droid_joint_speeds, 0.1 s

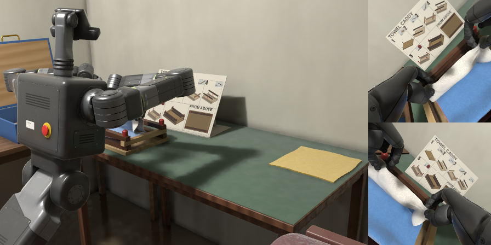R joints 105 4 -95 110 -133 93 -79, 460 101 876, 18 2 -98, 98 10 18, 0, tips 18 43 122, 24 59 125, 6 58 125, -10 43 56, -22 41 51. L joints 100 76 -87 124 69 -61 39, 477 287 877, 3 -1 -100, -97 24 -3, 0, tips 16 -42 123, 24 -58 125, 6 -56 125, -10 -43 56, -22 -42 51. Torso joints 182. Base. Camera -670 -1135 1349, 73 62 -29, 64 -77 -3

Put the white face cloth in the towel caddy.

[-0.05, 0.02, 0.01, 0.08, 0.02, 0.01, 0.08, 1.00, 0.000, 0.000, 0.000, 0.000, 0.000, 0.000, 0.000, 0.000, 0.000, 0.000, 0.000, 0.000, 0.000, 0.000, 0.000, -0.09, 0.14, -0.03, 0.16, -0.19, 0.16, 0.09, 1.00, 0.000, 0.000, 0.000, 0.000, 0.000, 0.000, 0.000, 0.000, 0.000, 0.000, 0.000, 0.000, 0.000, 0.000, 0.000, 0.000, 0.000, 0.000, 0.00]
